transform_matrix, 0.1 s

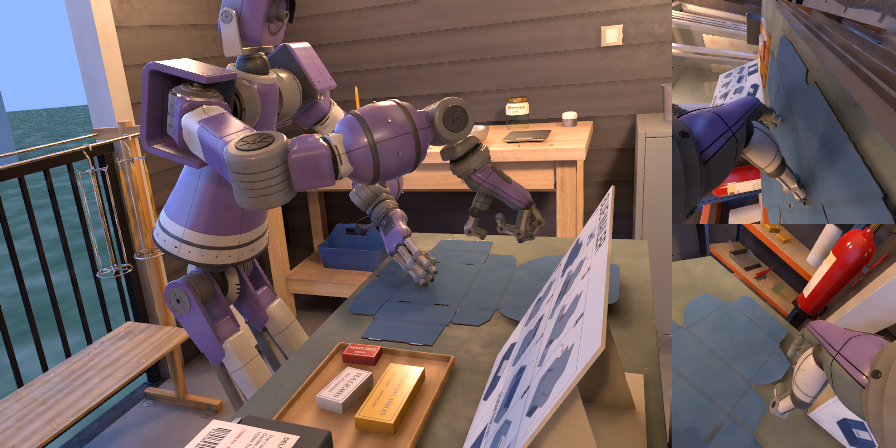R 590 -154 133, -15 3 -99, 97 19 -14, 29, tips 16 16 107, 16 78 108, 6 43 75, -10 40 66. L 415 0 14, 73 9 -68, -17 98 -5, 96, tips 15 13 123, 21 -107 124, 4 -106 125, -13 -107 122. Base. Camera 763 -1093 468, -43 86 -28, 90 41 -11
right matrix: -0.181 0.972 -0.149 0.590 0.982 0.187 0.032 -0.154 0.059 -0.140 -0.988 0.133; gripper: 0.029; thumb: 0.016 0.016 0.107; index: 0.016 0.078 0.108; middle: 0.006 0.043 0.075; ring: -0.010 0.040 0.066
left matrix: -0.667 -0.167 0.726 0.415 -0.149 0.985 0.089 0.000 -0.730 -0.049 -0.682 0.014; gripper: 0.096; thumb: 0.015 0.013 0.123; index: 0.021 -0.107 0.124; middle: 0.004 -0.106 0.125; ring: -0.013 -0.107 0.122
base: 0.000 0.000 0.000

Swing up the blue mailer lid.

right matrix: -0.172 0.974 -0.149 0.594 0.983 0.179 0.034 -0.155 0.059 -0.140 -0.988 0.129; index: 0.016 0.077 0.108; middle: 0.006 0.044 0.075
left matrix: -0.681 -0.170 0.712 0.414 -0.144 0.985 0.098 0.001 -0.718 -0.036 -0.695 0.001; gripper: 0.089; thumb: 0.031 0.002 0.126; index: 0.029 -0.104 0.125
